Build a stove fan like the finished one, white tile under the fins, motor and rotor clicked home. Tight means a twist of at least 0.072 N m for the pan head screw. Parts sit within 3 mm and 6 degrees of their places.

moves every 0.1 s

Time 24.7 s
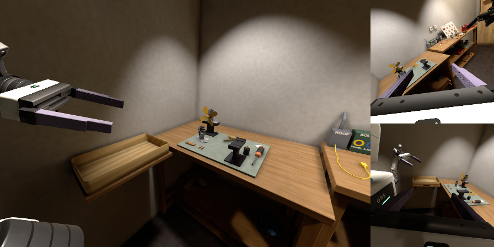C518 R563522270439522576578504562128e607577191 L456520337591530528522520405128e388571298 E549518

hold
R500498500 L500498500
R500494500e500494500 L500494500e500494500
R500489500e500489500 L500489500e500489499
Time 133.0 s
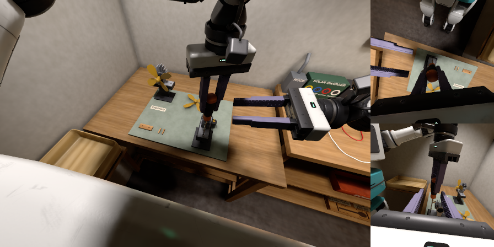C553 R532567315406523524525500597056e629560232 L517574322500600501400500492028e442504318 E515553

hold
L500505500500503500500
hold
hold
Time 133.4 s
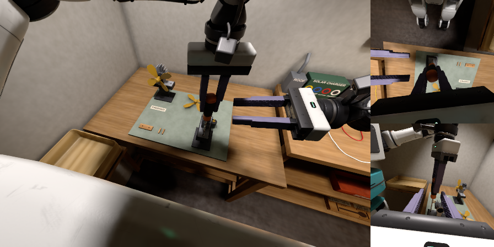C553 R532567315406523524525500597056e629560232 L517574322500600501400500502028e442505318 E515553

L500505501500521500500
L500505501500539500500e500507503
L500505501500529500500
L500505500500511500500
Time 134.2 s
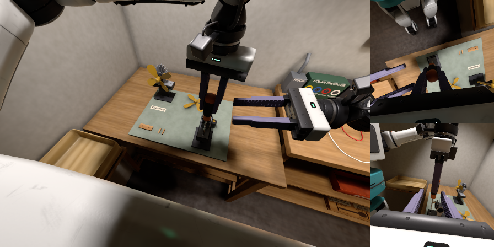C553 R532567315406523524525500597056e629560232 L517574322500600501413500550028e442508319 E515553

L500505501500530500500
hold
hold
hold
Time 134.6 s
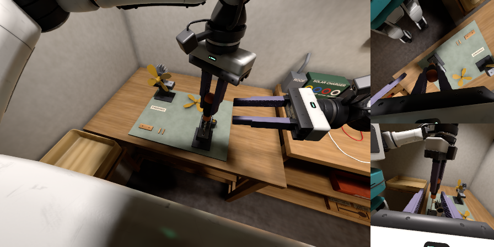C553 R532567315406523524525500597056e629560232 L517574322500600501429500570028e442509319 E515553

L500505500500522500500
L500505500500540500500e499507502
L500505501500530500500
hold
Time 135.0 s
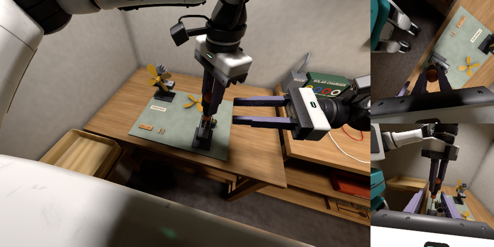C553 R532567315406523524525500597056e629560232 L517573322500600501459500591028e442510320 E515553

hold
hold
L500500500500492500500
L500496500500482500500
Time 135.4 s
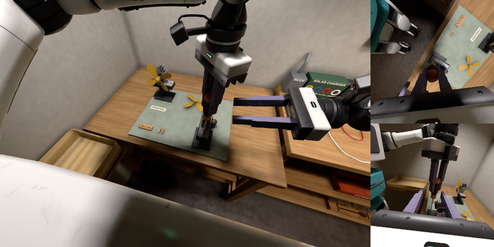C553 R532567315406523524525500597056e629560232 L517573322500600500456500590028e442510320 E515553

L500495500500469500500
L499497500500458500500
L499499500500453500500e499491497
L500499500500452500500
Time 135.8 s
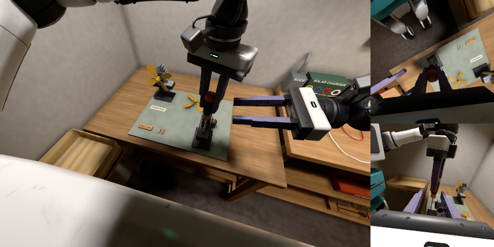C553 R532567315406523524525500597056e629560232 L517572322500600501414499552028e442507318 E515553

L500500500500452500500e500490496
L500500500500452500500
L500499500500452499500e500488495
L500500500500456500500
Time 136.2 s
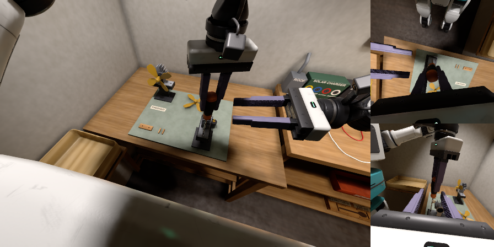C553 R532567315406523524525500597056e629560231 L517572322500600501402500482028e442503316 E515553

L500504500500480500500
L500507500500504500500
L499505500500511500500
L499502500500508500500
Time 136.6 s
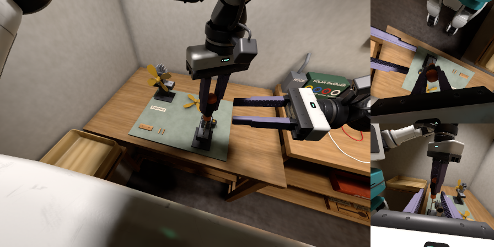C553 R532568315406523524525500597056e629560232 L517574322500600501404500472028e442503317 E515553

hold
hold
L500503500500522500500
L500503500500540500500
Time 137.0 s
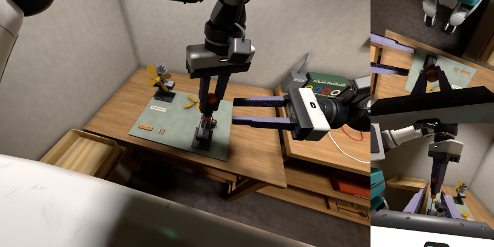C553 R532568315406523524525500597056e629560232 L517574322500600501401500487028e442504317 E515553

L500503500500530500500
hold
hold
hold
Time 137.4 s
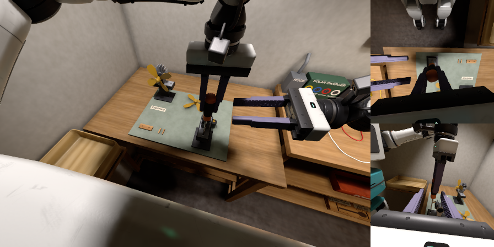C553 R532568315406523524525500597056e629560232 L517574322500600501401500513028e442506318 E515553

L500503500500522500500e500503501
L500503500500540500500
L500503501500530500500
hold
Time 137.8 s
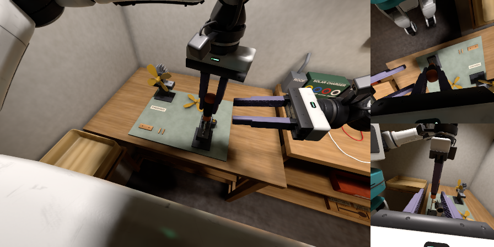C553 R532567315406523524525500597056e629560232 L517574322500600501411500545028e442508319 E515553

hold
hold
L500504500500522500500
L500504500500540500500
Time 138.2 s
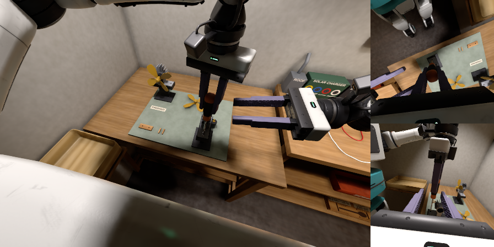C553 R532567315406523524525500597056e629560232 L517574322500600500419500559028e442509319 E515553

L500504500500530500500e500505502
L500504500500512500500
hold
hold
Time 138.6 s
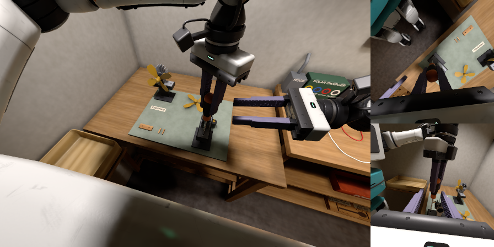C553 R532568315406523524525500597056e629560232 L517574322500600500437500578028e442510320 E515553

L500504500500505500500
L500505500500508500500
L500505500500507500500
hold
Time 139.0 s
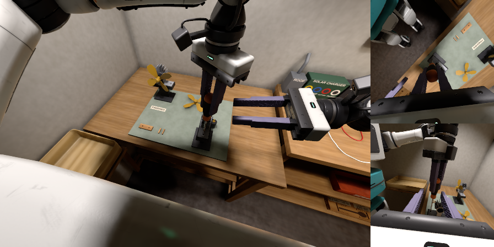C553 R532568315406523524525500597056e629560232 L517574322500600500442500582028e442510320 E515553

hold
L500498500
L500491500
L500486500
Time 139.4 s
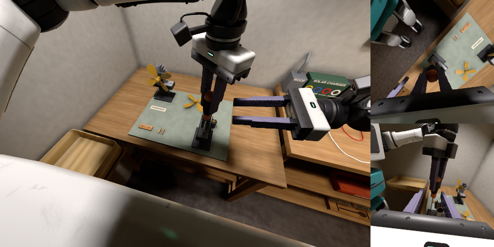C553 R532568315406523524525500597056e629560231 L517571322500600500444500583028e442509319 E515553

L500488500500496500500
L500493500500478500500
L500498500500460500500e500488495
L500500500500451500500
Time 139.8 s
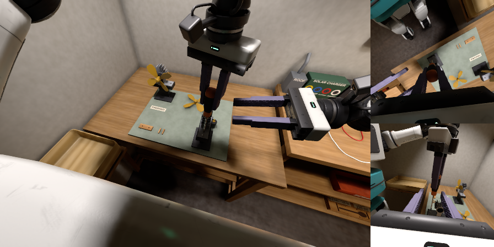C553 R532567315406523524525500597056e629560231 L517569322500600501415500553028e442506318 E515553

L500499499500449500500
L500500500500449500500
L499500500499449500500
L500500500499448500500e500488494
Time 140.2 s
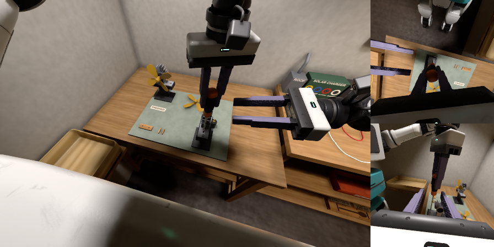C553 R532567315406523524525500597056e629560232 L517569322500600500402500479028e442502316 E515553

L500499500500448500500
L500500500500449500500
L500500500500449500500
L500500500500449500500e502486492
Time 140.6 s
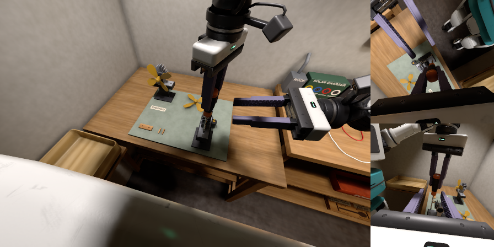C553 R532567315406523524525500597056e629560231 L517569322500600500445500416028e443497313 E515553

L500500499500449500500
L500499499500449500500
L500499500500449500500
L500500500500449500500e504485489
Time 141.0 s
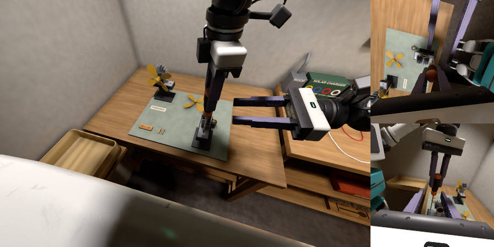C553 R532567315406523524525500597056e629560231 L517569322500600500519500402028e443491310 E515553

L501500500500449500500
L501499500500449500500
L500499500500448500500
L500500500500448500500e507485486
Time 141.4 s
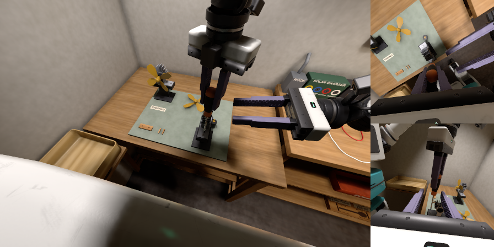C553 R532567315406523524525500597056e629560231 L517569322500600499582499443028e445485305 E515553

L500500500500449500500
L500499500500449500500
L500500500500453501500
L500500500500471501500
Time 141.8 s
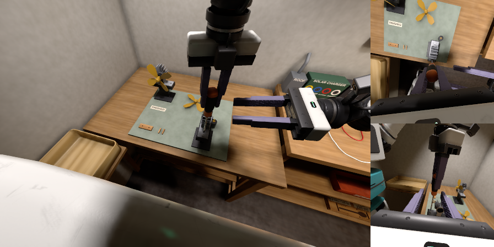C553 R532567315406523524525500597056e629560232 L517569322500600500599500510028e449479299 E515553

L500500500500489500500
L500500500
hold
L500499500500497500500
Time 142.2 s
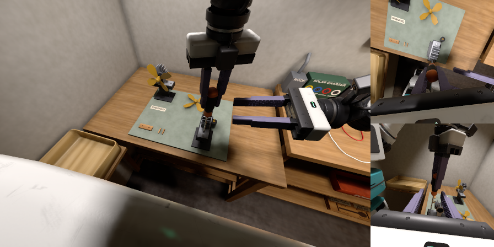C553 R532567315406523524525500597056e629560232 L517569322500600500599500515028e449479298 E515553

L501499500500479500500
L501500500500460500500e505494492
L500500500500451500500e503496495
L498500501500453500500e499500501
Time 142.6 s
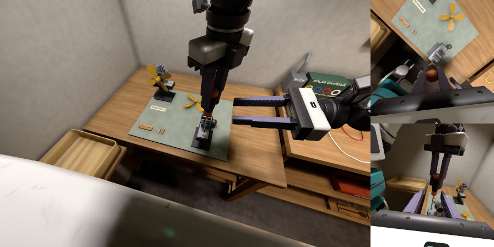C553 R532567315406523524525500597056e629560232 L517569322501600500574500567028e451477296 E515553

L493500503500470500500e491503506
L487500505e486504506
L480500510
L474499515e476506508
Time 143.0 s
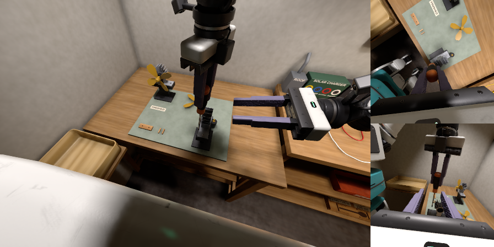C553 R532567315406523524525500597056e629560232 L512569324501600500561499579028e445478298 E515553

L475499521e475511513
L479500526e480516516
L490500529e491518517
L500500530
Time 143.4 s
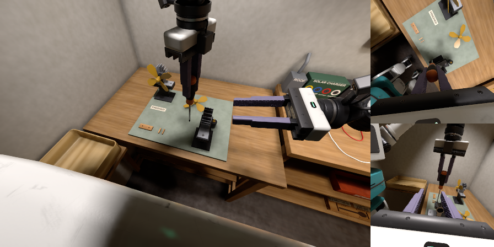C553 R532567315406523524525500597056e629560231 L504569337501600500561500579028e437484304 E515553

L513500527
L523500521
L530500513
L533500506
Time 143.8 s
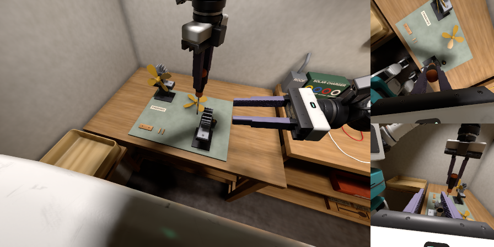C553 R532568315406523524525500597056e629560231 L514569345500600500561500579028e447490308 E515553

L530500501
L524500498
L515499498
L508499499
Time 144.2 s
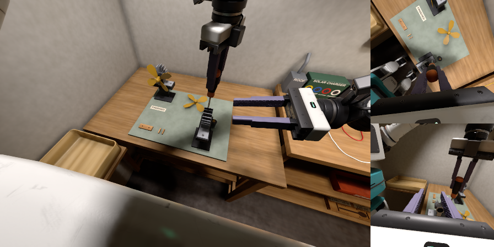C553 R532567315406523524525500597056e629560232 L523569344500600500561500579028e456492309 E515553

L504500499
hold
hold
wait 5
L499502501
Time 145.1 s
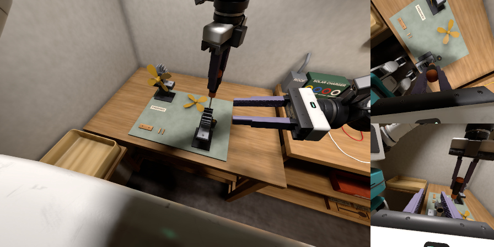C553 R532567315406523524525500597056e629560232 L523569344501600500561500579028e457492309 E515553

L499505501
L499507500
L500507500
L500507500
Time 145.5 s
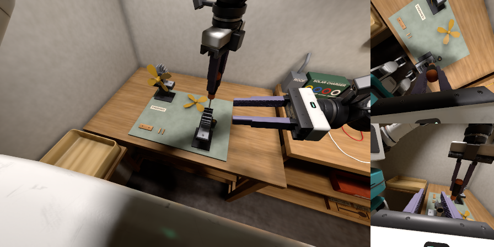C553 R532567315406523524525500597056e629560232 L523572344501600500561500579028e457493309 E515553

L500506500
L500504500
L500503500500503500500
L500503500500522500500
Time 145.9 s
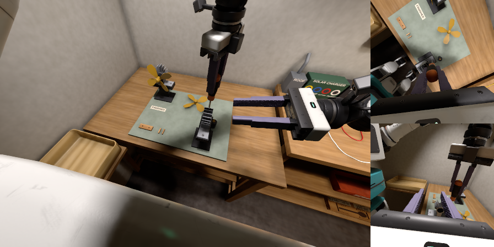C553 R532567315406523524525500597056e629560232 L523573344500600500562500578028e457494310 E515553

L500503500500543500500
L500503500500553500500
L500503500500554500500
L499503500500555500500
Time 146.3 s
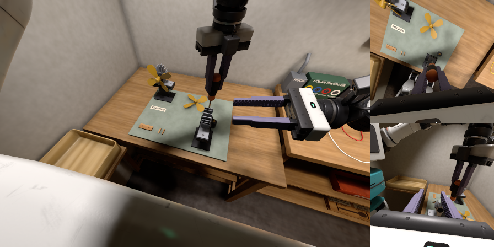C553 R532567315406523524525500597056e629560232 L523573344500600500598500519028e456498312 E515553

L499503500500555500500e496508505
L499502500500555500500
L499502500500554500500
L499502500500554500500
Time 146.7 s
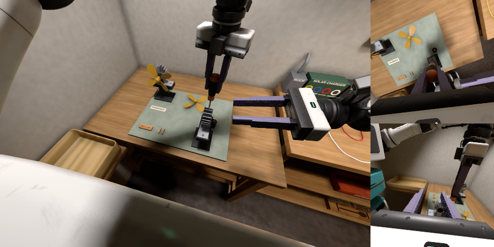C553 R532567315406523524525500597056e629560232 L523573344500600500581500441028e454501315 E515553

L499502500500555500500
L499502500500555500500
L499502501500555501500e499507503
L499502501500554501500
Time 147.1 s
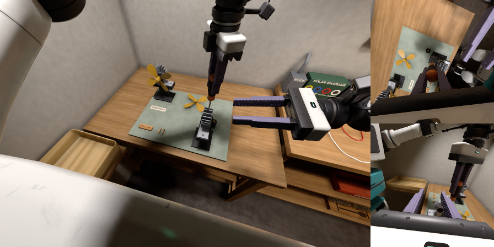C553 R532567315406523524525500597056e629560232 L523573344500600500512500401028e453505317 E515553

L499502501500554500500
L499502501500555500500
L499502501501555500500
L500502501501554501500
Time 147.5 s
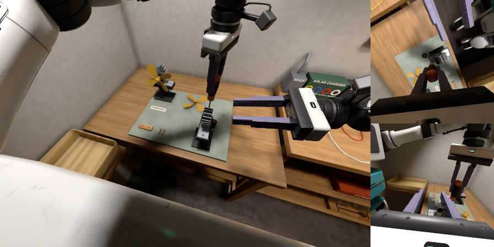C553 R532567315406523524525500597056e629560232 L523573344501600500445500417028e452509318 E515553

L500502501501554501500e501505501
L500502501500555500500
L500502501500555500500
L500502501501555500500
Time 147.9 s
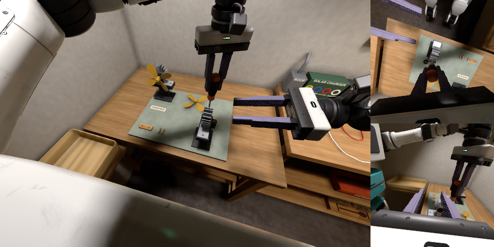C553 R532567315406523524525500597056e629560232 L523573345501600500400501493028e452511319 E515553

L500502500501551500500
L500502500501532500500
hold
hold
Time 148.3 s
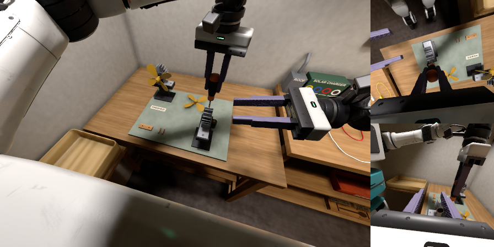C553 R532567315406523524525500597056e629560232 L523573344501600500409501540028e452513320 E515553

L500502501
L500502501500499500500
L500499501500492500500
L500495500500482501500e502492497
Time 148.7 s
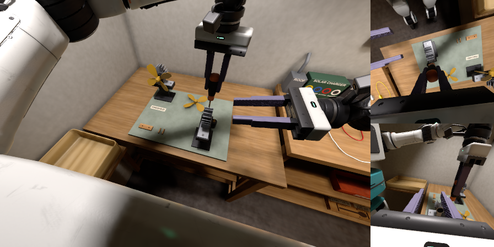C553 R532567315406523524525500597056e629560232 L523573345501600500407501536028e452513320 E515553

L500495500500466501500
L500497500501452500500
L500499500500446500500
L500499500500445500500
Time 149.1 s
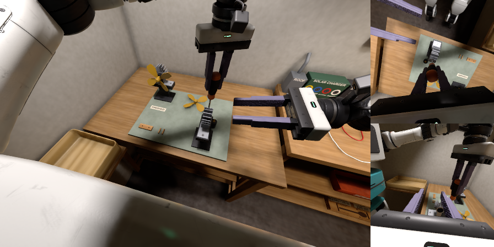C553 R532567315406523524525500597056e629560232 L522572345500600500404500473028e452510318 E515553

L500500499500445500500
L500500499500445500500e500490496
L500500500500444500500
L500499500500444500500
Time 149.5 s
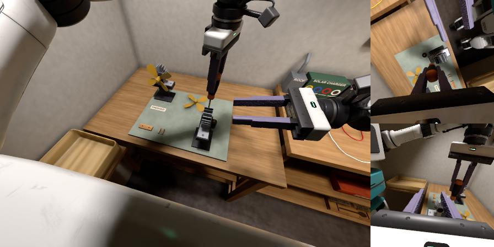C553 R532567315406523524525500597056e629560232 L523572344499600500456500410028e453506317 E515553

L500500499500444500500
L500499499500445499500
L500500500500445500500
L500499500500444500500e503490495
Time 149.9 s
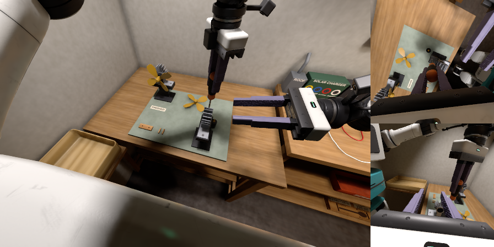C553 R532567315406523524525500597056e629560232 L523572344500600500527500404028e453504316 E515553

L501500500500444500500
L501500499500445500500
L500500500500445500500
L500499500500445500500
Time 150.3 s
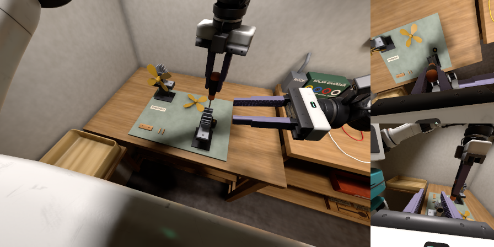C553 R532567315406523524525500597056e629560232 L523572344500600500594500465028e454500314 E515553

L500499500500444500500e505488493
L501500500500444500500
L501500500500445500500
L500500501500445500500
